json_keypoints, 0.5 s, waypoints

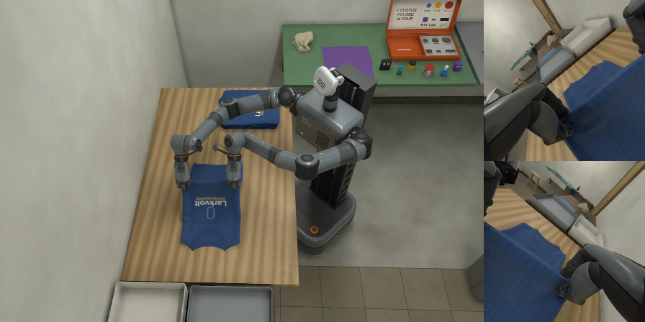R 707 -261 160, 1 0 -100, 69 73 1, 4, tips 16 31 124, 24 51 125, 6 51 125, -13 49 122. L 553 -120 159, 0 1 -100, -69 -72 0, 5, tips 17 -29 124, 24 -51 125, 6 -51 125, -13 -49 122. Base. Camera 1140 707 1758, -36 -46 -81, -74 67 -5
{"right": {"points": [706.2, -261.2, 279.5, 698.7, -269.3, 159.4, 714.9, -252.1, 159.6], "thumb": [16.5, 31.0, 123.8], "index": [23.8, 51.0, 125.1], "middle": [5.6, 51.3, 124.9], "ring": [-12.8, 49.3, 121.6]}, "left": {"points": [553.8, -120.3, 279.3, 544.5, -128.7, 159.3, 562.1, -110.5, 159.3], "thumb": [16.6, -29.4, 123.7], "index": [23.8, -51.3, 125.1], "middle": [5.6, -51.2, 124.8], "ring": [-12.7, -48.8, 122.0]}, "base": [0.0, 0.0, 0.000]}

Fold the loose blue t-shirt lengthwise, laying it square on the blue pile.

{"right": {"points": [706.4, -261.3, 318.3, 700.2, -268.1, 198.2, 714.0, -253.6, 198.4], "thumb": [20.6, 63.4, 110.8], "index": [21.7, 31.2, 115.8], "middle": [5.6, 41.3, 119.8], "ring": [-12.5, 47.8, 121.1]}, "left": {"points": [553.7, -120.4, 318.3, 546.1, -127.0, 198.3, 560.3, -112.3, 198.4], "thumb": [20.4, -60.6, 111.3], "index": [22.7, -31.4, 115.5], "middle": [5.6, -42.8, 119.9], "ring": [-13.1, -47.8, 121.2]}}
